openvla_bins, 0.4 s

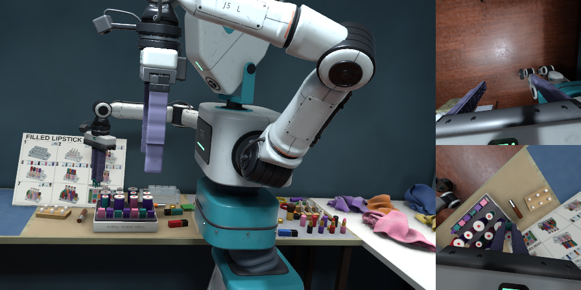R -449 122 1572, -12 98 19, -80 -21 57, 17. L -108 15 680, -10 98 18, -21 -20 96, 128. Base. Camera 1390, 9 -98 -18

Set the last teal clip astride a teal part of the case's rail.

184 143 85 117 224 146 0 128 128 128 128 128 128 255 128 128 128
